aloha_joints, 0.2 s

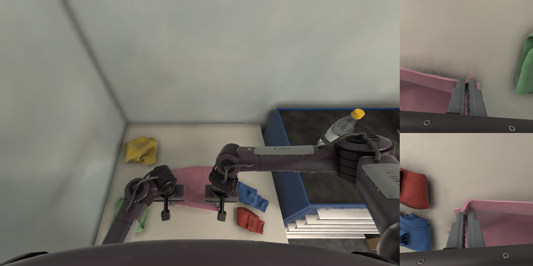R joints 59 26 -105 95 -65 -27 157, 325 -75 898, -6 -1 -100, 1 100 -1, 4. L joints -14 3 -13 101 -40 -90 54, 328 109 897, -5 0 -100, 0 100 0, 4. Torso joints 941. Base. Head 0 54. Camera 128 -1 1641, 58 0 -81, 0 -100 0
[-0.246, 0.052, -0.230, 1.766, -0.704, -1.564, 0.944, 0.04, 1.032, 0.449, -1.825, 1.659, -1.137, -0.474, 2.748, 0.04, 0.941, 0.000, 0.000, 0.000, 0.000, 0.949]

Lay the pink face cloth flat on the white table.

[-0.255, 0.100, -0.268, 1.732, -0.679, -1.515, 0.974, 0.00, 0.993, 0.438, -1.846, 1.623, -1.109, -0.485, 2.721, 0.00, 0.941, 0.000, 0.000, 0.000, 0.000, 0.949]
